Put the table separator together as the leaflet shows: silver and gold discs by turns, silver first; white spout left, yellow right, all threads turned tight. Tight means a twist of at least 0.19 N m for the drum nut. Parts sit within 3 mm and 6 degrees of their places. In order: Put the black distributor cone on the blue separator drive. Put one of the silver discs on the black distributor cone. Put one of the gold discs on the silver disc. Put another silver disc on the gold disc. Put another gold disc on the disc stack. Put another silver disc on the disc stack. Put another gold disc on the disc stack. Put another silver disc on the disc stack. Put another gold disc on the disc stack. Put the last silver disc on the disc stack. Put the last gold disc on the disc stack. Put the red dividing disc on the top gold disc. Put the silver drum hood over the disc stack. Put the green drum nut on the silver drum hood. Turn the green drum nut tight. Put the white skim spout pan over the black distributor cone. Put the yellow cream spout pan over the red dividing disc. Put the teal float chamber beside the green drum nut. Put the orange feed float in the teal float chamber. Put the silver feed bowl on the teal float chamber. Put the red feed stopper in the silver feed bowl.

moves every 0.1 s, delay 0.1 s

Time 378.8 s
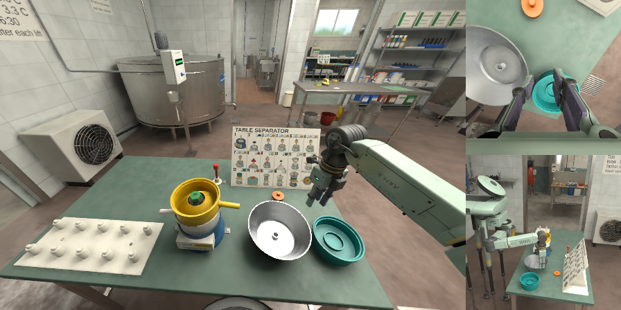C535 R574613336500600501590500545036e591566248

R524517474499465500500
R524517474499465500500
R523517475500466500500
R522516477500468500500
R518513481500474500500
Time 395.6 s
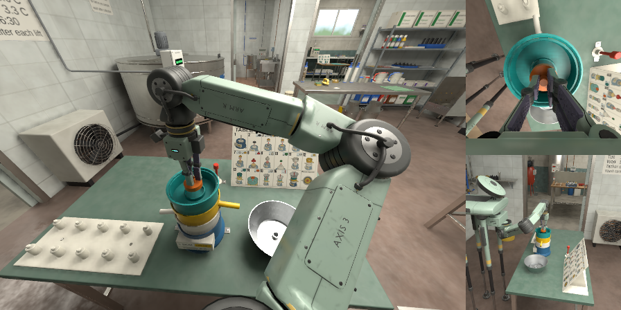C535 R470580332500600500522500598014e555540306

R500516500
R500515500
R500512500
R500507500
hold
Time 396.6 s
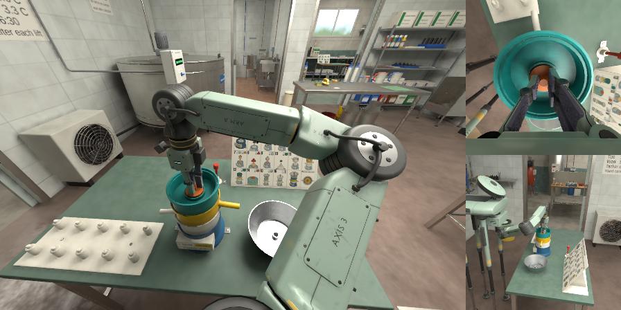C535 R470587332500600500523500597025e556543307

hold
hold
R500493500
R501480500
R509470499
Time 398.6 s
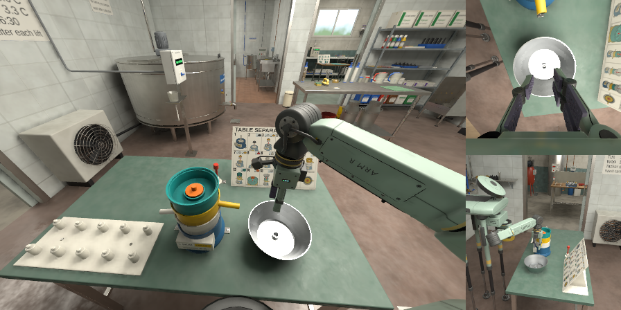C535 R536600324500600500522500597036e589558252

R511544499
R505535499
R501522500
R500510500
hold
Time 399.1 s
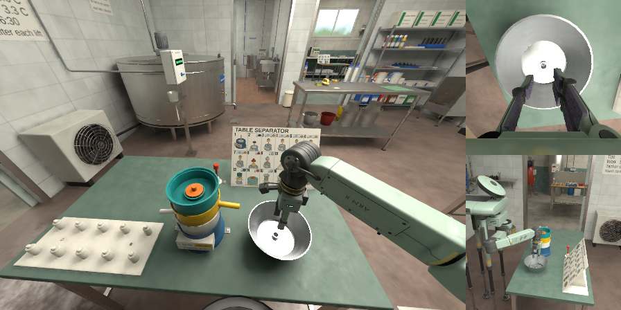C535 R540618324500600500522500598036e591566250

hold
hold
R500511500500500500504
R499523500
R499531501
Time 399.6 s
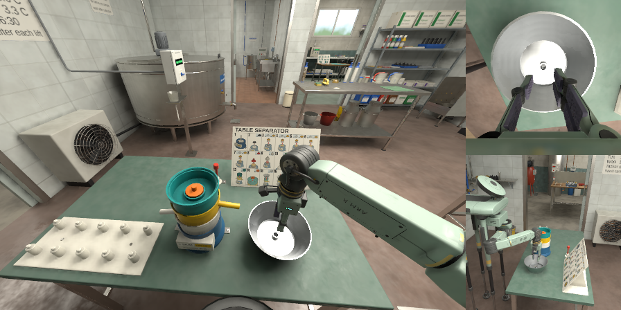C535 R540622324500600500522500597040e592569250

R500532501
R500532500
R500530500
R500528500
R500524500
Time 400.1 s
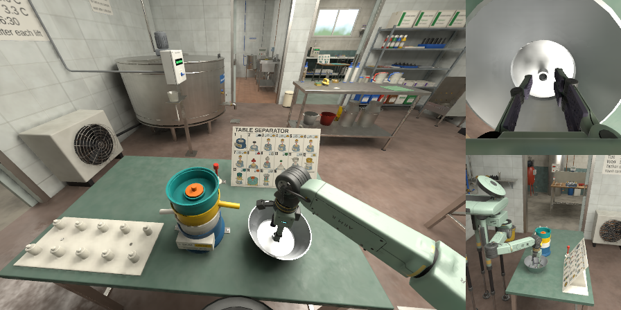C535 R540639324500600500522500597040e592576251

R500514500
R500505500
hold
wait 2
R500500500500500500470
hold
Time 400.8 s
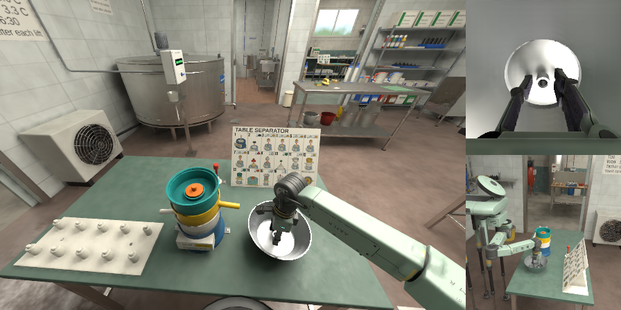C535 R540643324500600500522500598040e593578251

hold
hold
hold
hold
hold
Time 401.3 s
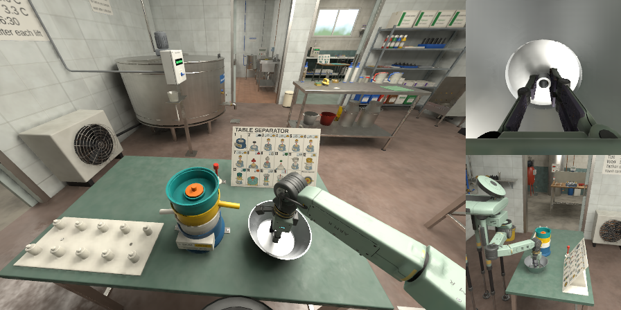C535 R540643324500600500522500598022e593578251

hold
R500497500
R500486500
R500472500
R499457500
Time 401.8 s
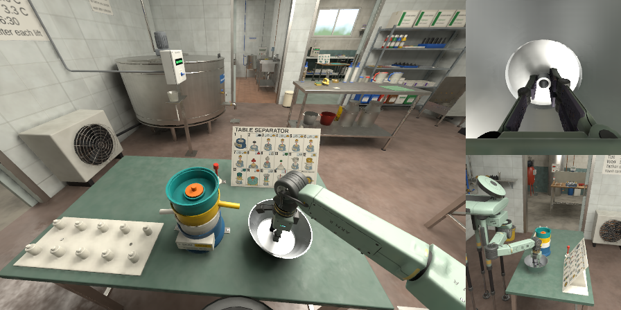C536 R540637324500600500522500598022e592575250

R497448501
R494443501
R491444501
R488444501
R485447502
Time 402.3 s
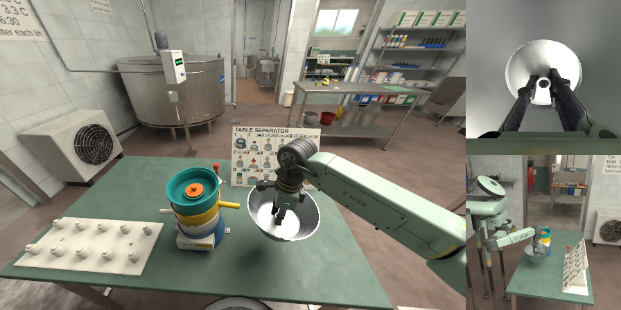C535 R536609324500600500522500597022e590561253

R480449503
R475451504
R468454504
R464459504
R458465505
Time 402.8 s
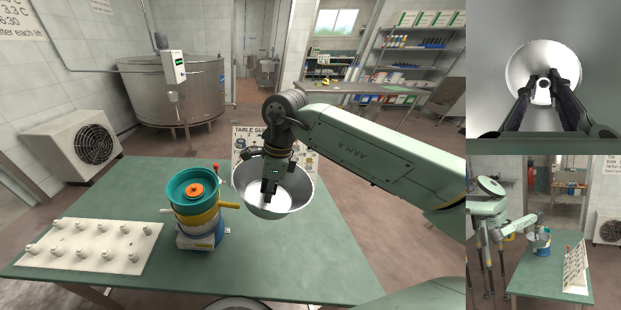C535 R522584326500600500522500597022e583545263

R454471506
R450478507e478485541
R447484507e478497551
R446492507e475500551
R445496507e471499550
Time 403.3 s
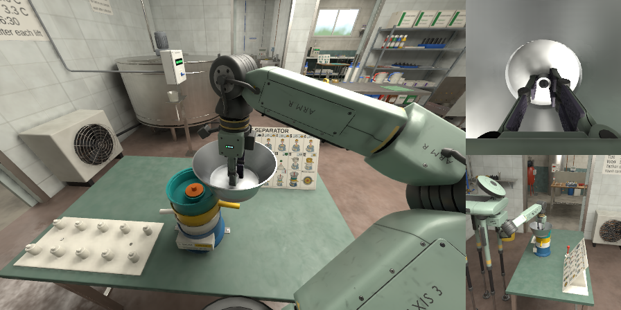C536 R495573329500600500522500597022e570537285

R446500506e469500546
R448503506e467503544
R459505505e472507536
R471505504e480506524
R485503502
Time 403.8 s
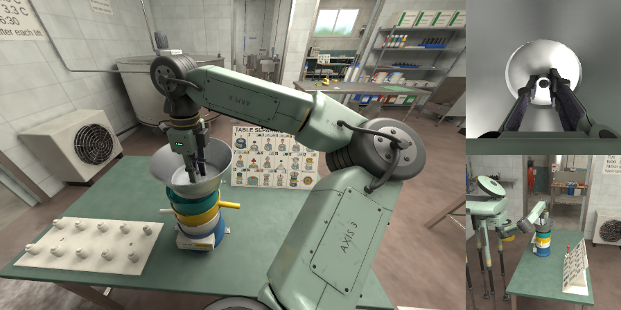C536 R472575331500600500522500598022e554538305

hold
hold
R501499500
hold
hold
R500502500
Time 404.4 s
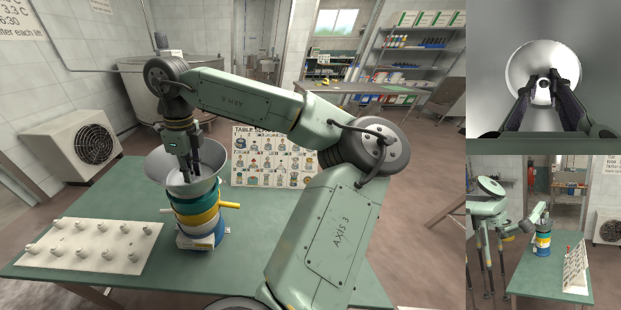C535 R470575332500600500522500597022e554538306

R500505500
R500507500
R500508500
R500509499
R500509499
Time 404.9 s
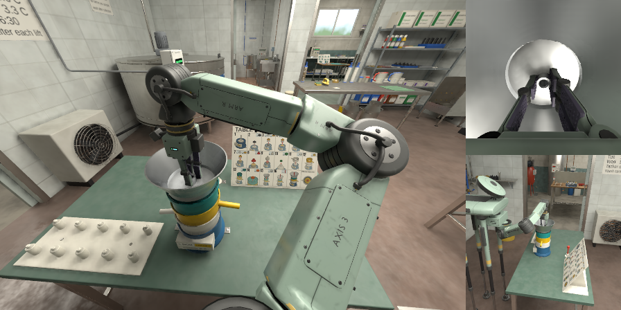C535 R470579332500600500522500598022e554540306

hold
R501501500
hold
R500500500
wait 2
R500501500500500500520
hold
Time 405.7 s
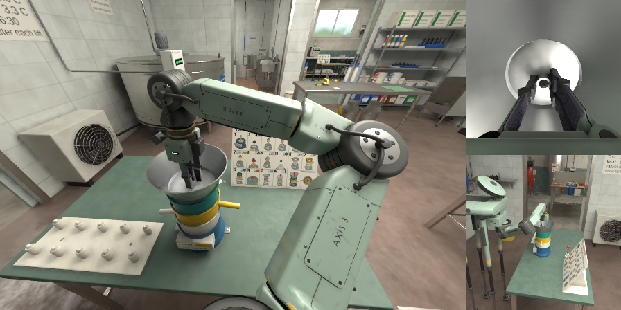C535 R470580332500600500522500597022e555540306

hold
hold
hold
hold
R500493500
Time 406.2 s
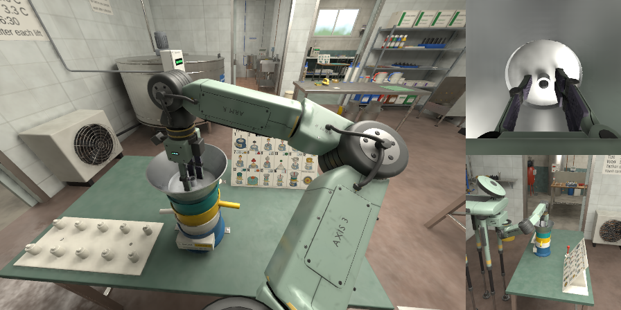C535 R470581332500600500522500598042e555540306

R500480500
R500465500
R500454500
R501452506500495500500
R502457515500487500500
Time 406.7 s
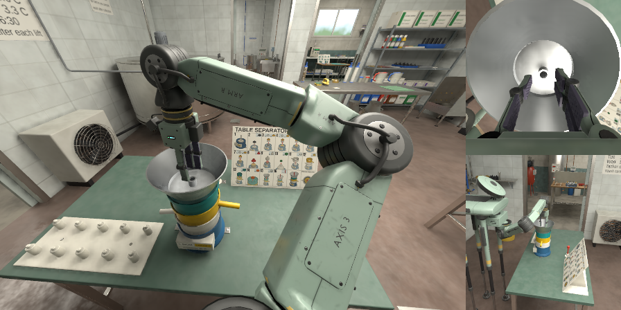C535 R471565332500600500522500598042e551534305

R504469526500478500500
R505482534500470499500e484506517
R506493537500467499500e487504513
R506498539500466500500e488499508
R506500539501466500500e489498506
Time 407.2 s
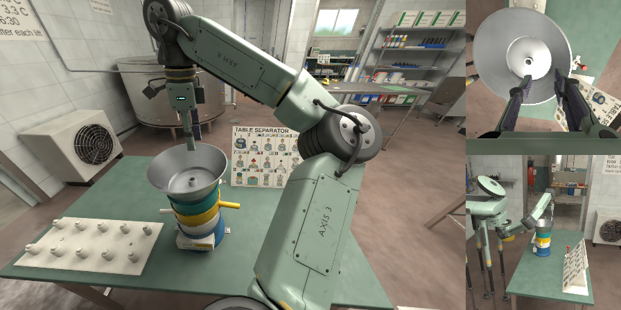C535 R473553347500600499476501597042e543535311

R506501539501466500500e488499506
R506502537501466500500e487500507
R506503538501466500500e486501508
R506506538502466499500e486504510
R506510537503466498500e488508511
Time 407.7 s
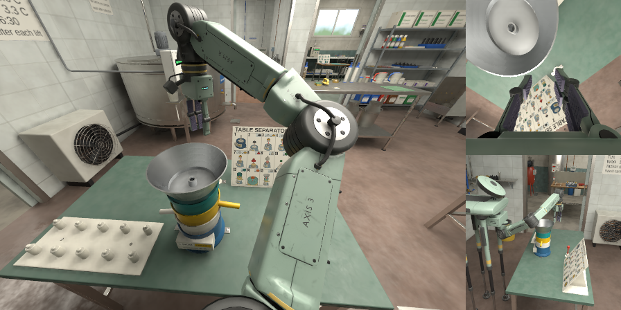C535 R476554366500600499425500566042e536535315

R506516536504466498500
R506521534505467498500
R505528532507467498500
R504533530509468499500
R504540527512468500500
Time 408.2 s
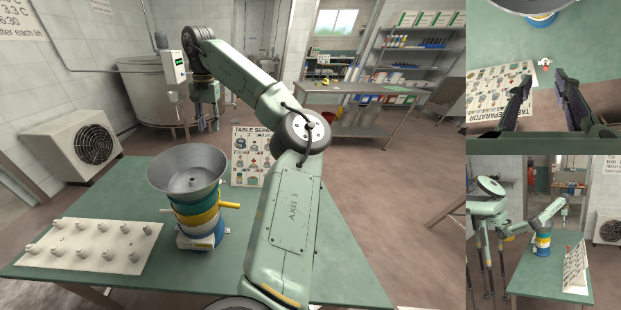C535 R478564384501600508401500512042e535544321

R504546523513470501500
R503550519514473502500
R502553515514476504500
R501552510514480505500
R500551506513484506500
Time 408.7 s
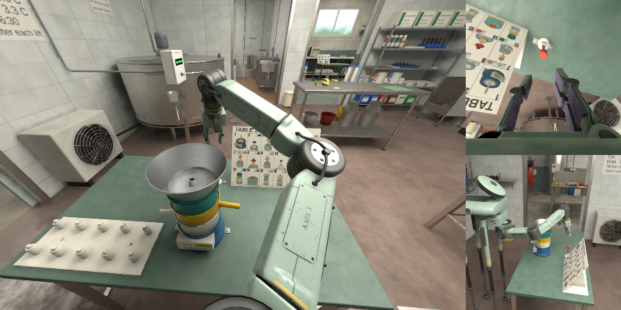C535 R480590395489595529407500463042e552563319

R499546503512487506500
R499536502509491505500
R500521501505494504500
R500510500502497502500
hold
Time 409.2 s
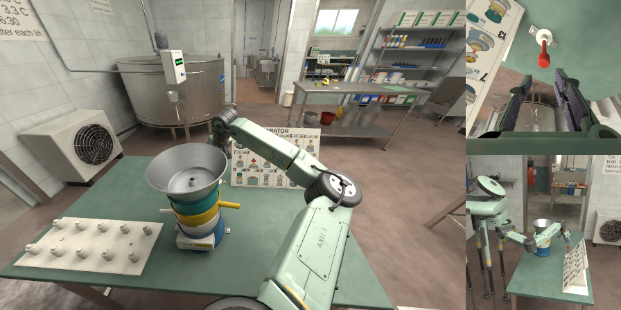C535 R479608396474588540415500447042e561577314

hold
hold
R500508499500500500504
R500516498
R500522498
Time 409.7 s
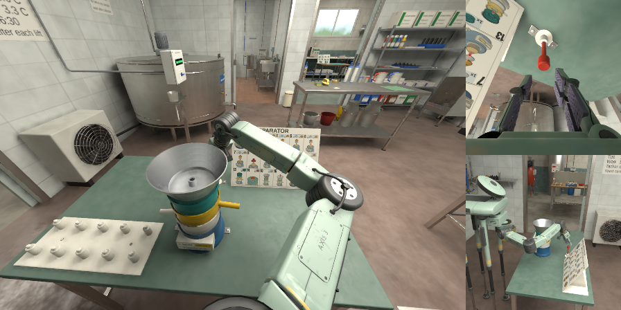C535 R479611396474588541416500446046e562579314

R500523499
R500521500
R500517500
R501509500
hold
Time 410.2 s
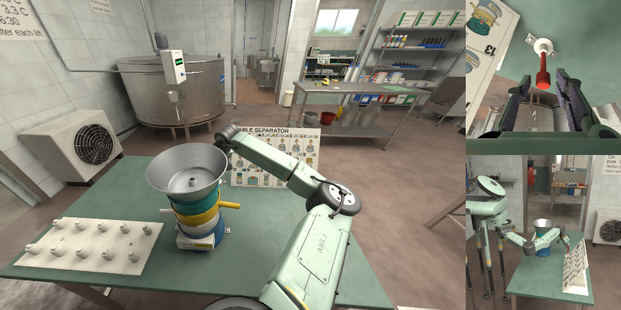C535 R479621396474588541416500446046e563583313

hold
hold
R499500500500500500464
hold
R500500500
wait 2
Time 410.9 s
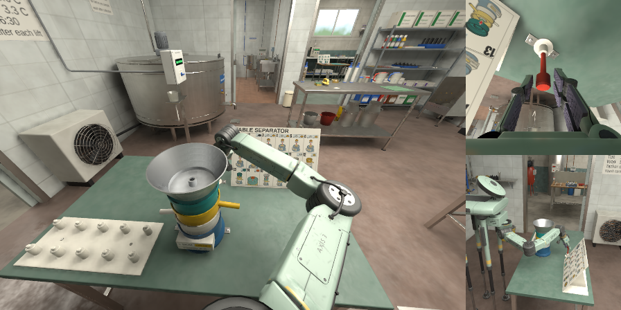C535 R479621395474588541416500446034e563584313

hold
hold
hold
hold
hold
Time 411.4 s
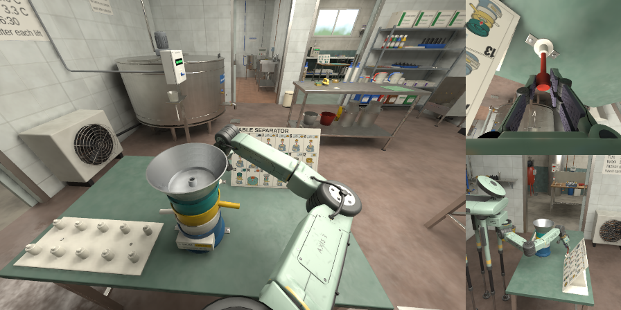C535 R479621395474588541416500446024e563584313

R500493500e499500501
R500480500
R500465498
R500453494501501501500
R500447490502501501500
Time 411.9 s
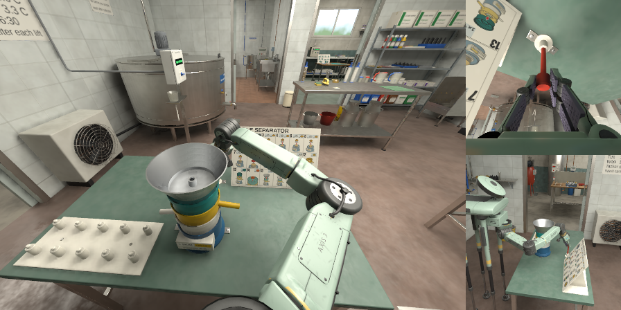C535 R479610395474588541416500446024e562578313

R500445488503501501500
R500445488503501502500
R500445488502501502500e499477496
R500446489502501501500
R500446489502501501500
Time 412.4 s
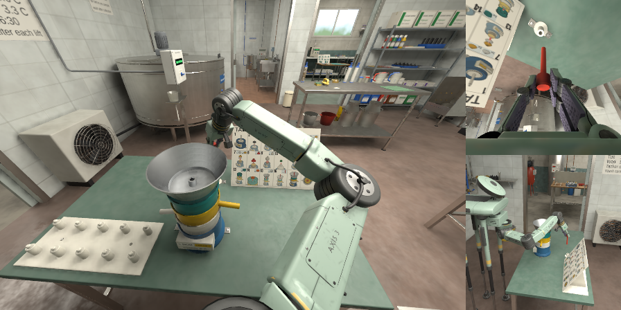C535 R480582389473585545414500448024e562564311

R500446487502502501500
R500447484502501502500
R500450478501500501500
R501456471499499499500
R501461466497499498500
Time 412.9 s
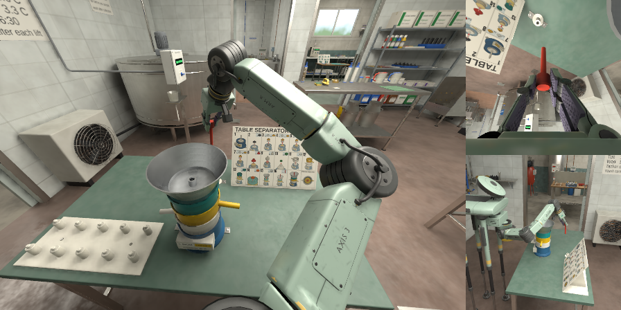C535 R480555380472583548414500449024e561550307

R501463463496499498500
R501464462496498498500
R501466461496498498500
R497472457496500498500
R491485454497502498500
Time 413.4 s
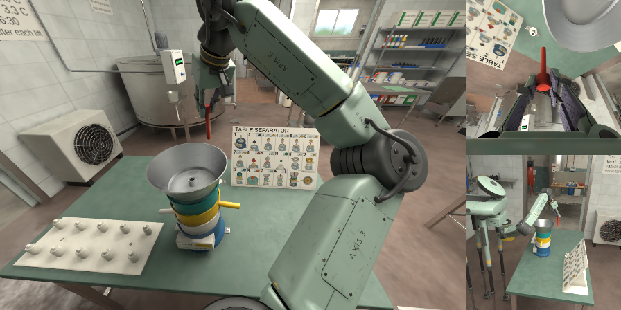C535 R480536360474587542415500447024e559538301

R485497452499503499500
R481506451499504500500
R481511456499505500500
R484512464499504500500
R489514476
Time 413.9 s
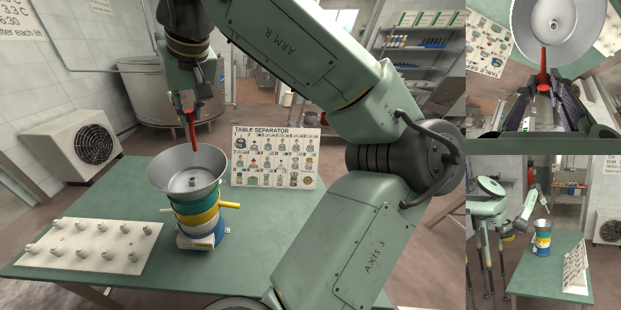C535 R472536335478588543412501453024e560532295

R496517490499501501500
R499515498
R500508501
hold
R500500500
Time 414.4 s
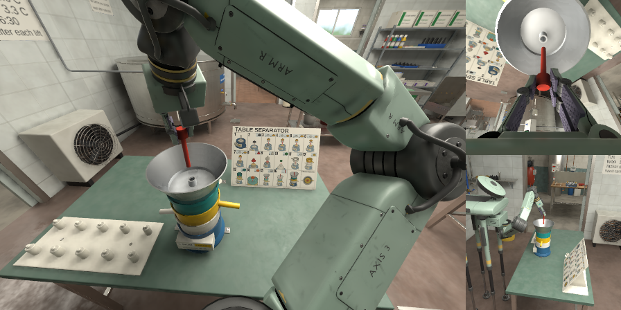C535 R471542331478588543411500455024e561534295

hold
R501504500
R501511500
R501517500
R501520500
R500519499
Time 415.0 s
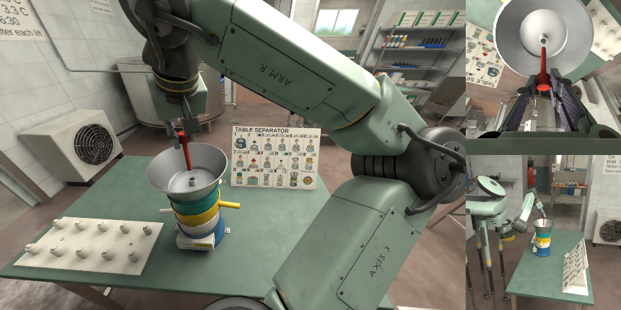C535 R471547331478588543411500455024e563537295

R500516499
R500513500
R500511500
R500507500
R500503500
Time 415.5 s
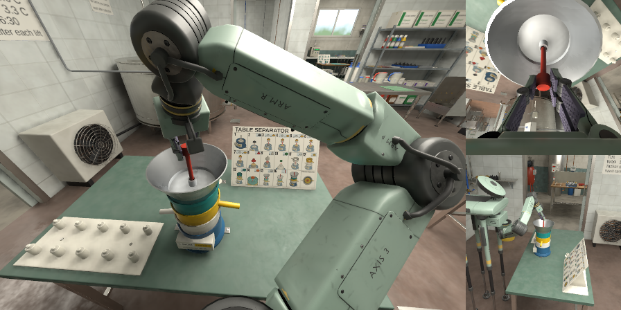C535 R471554331478588543411500455024e565540296

hold
hold
R500505500
R500509501
R499512501
R499516502
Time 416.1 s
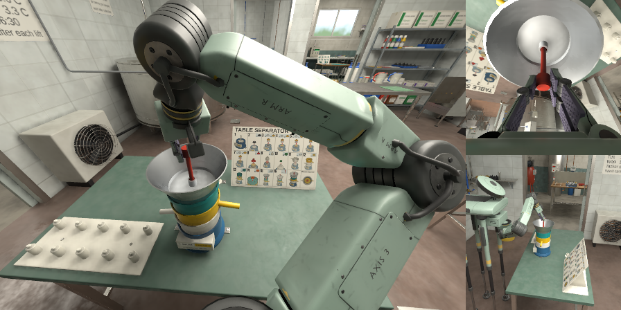C535 R471555331477587544411500455024e566541296

R499518503
R499517503
R499516502
R499514502
R500512502
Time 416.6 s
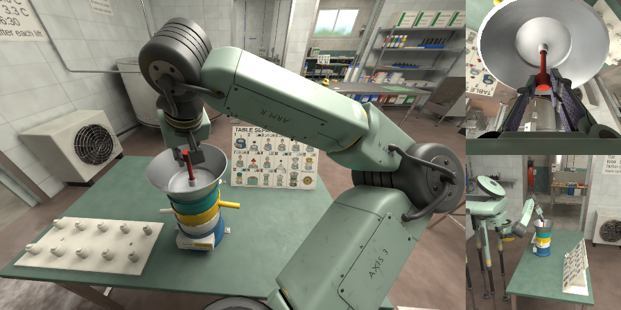C535 R471559332477587544411500455024e566543296

R500511502
R500507501
R500504500
R500503500
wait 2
R501503500499500499521
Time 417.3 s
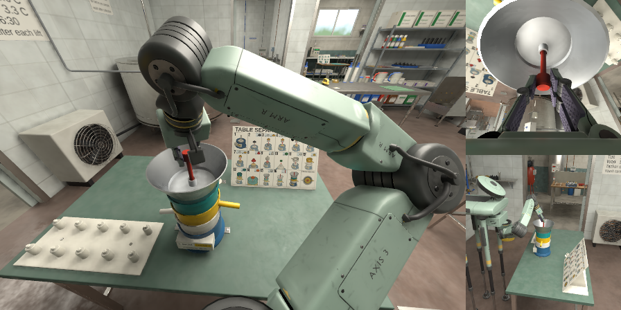C535 R471558331477587544411500455024e566543296

hold
hold
hold
hold
hold
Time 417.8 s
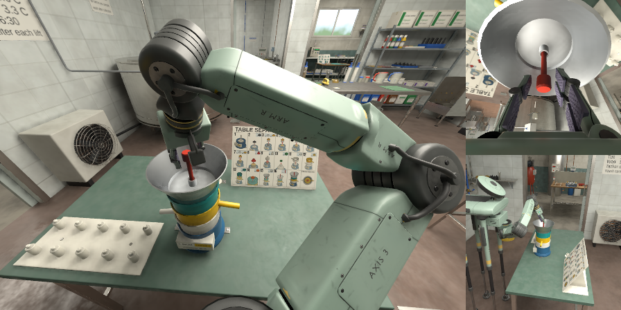C535 R471559331478588543411500455046e566543296

R501494497
R504483492
R507475487
R508473483
R511477477
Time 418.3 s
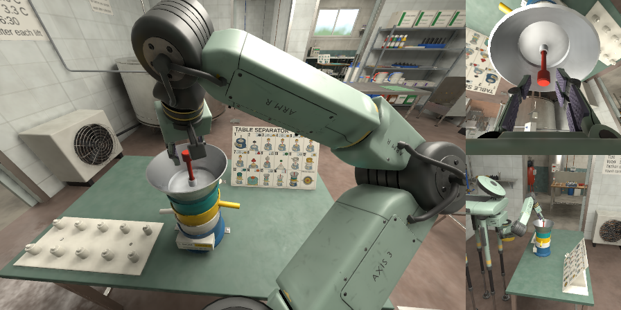C535 R473553328478588543411500455046e566540294

R516481467
R521487459
R523491454
R521495457
R517497465e513501478
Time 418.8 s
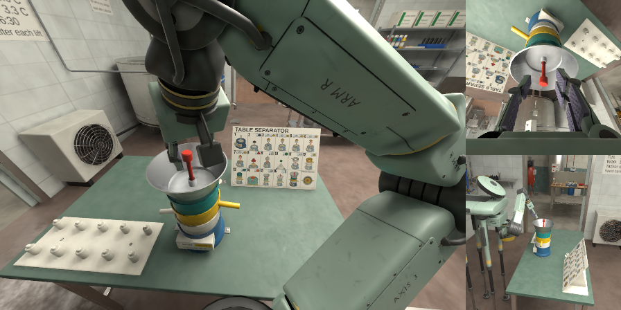C535 R483543308478587543411500455046e572540285

R511499478e510498479
R505500490e505498487
hold
hold
hold
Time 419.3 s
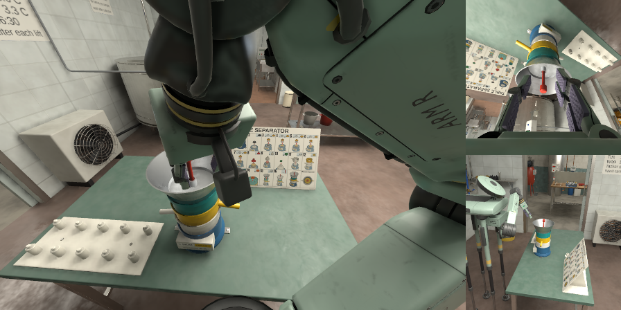C535 R487543300478588543411500455046e575540279

hold
hold
hold
hold
hold
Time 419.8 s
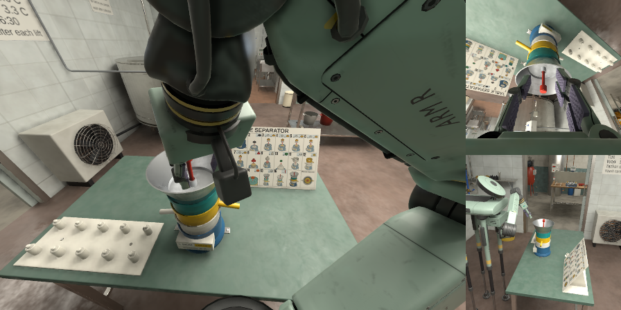C535 R487543300478588543411500455046e575540279

hold
hold
hold
hold
hold
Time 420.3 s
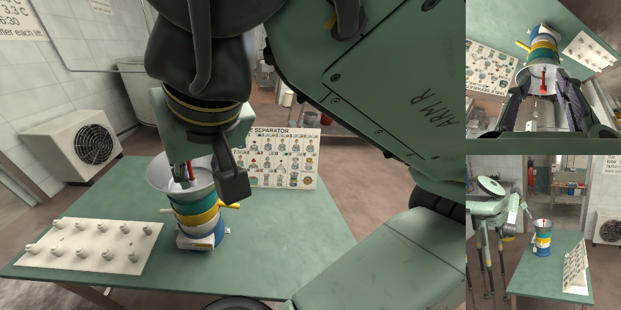C535 R487543300478588543411500455046e575540279

done
